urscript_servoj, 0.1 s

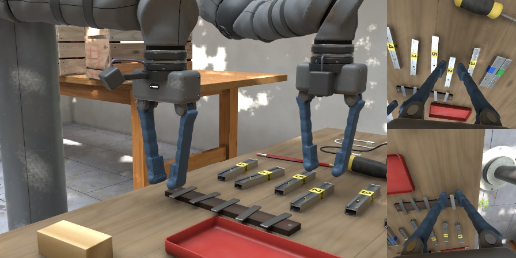R joints 62 -18 -73 38 86 -102 -31, 554 154 766, -1 -1 -100, -89 -45 1, 22. L joints 47 34 -34 61 85 -116 -17, 618 405 772, -1 0 -100, 90 44 -1, 30. Camera 1162 -73 971, -89 40 -20, 41 91 -1
servoj([1.0870, -0.3194, -1.2737, 0.6689, 1.4990, -1.7867, -0.5368]) # right
rq_move(209) # right
servoj([0.8143, 0.5875, -0.5894, 1.0707, 1.4843, -2.0217, -0.2961]) # left
rq_move(193) # left

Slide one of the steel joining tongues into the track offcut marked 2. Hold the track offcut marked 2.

servoj([1.0740, -0.3198, -1.2798, 0.6630, 1.4784, -1.7546, -0.5689]) # right
servoj([0.8023, 0.5838, -0.5908, 1.0605, 1.4547, -1.9814, -0.3329]) # left
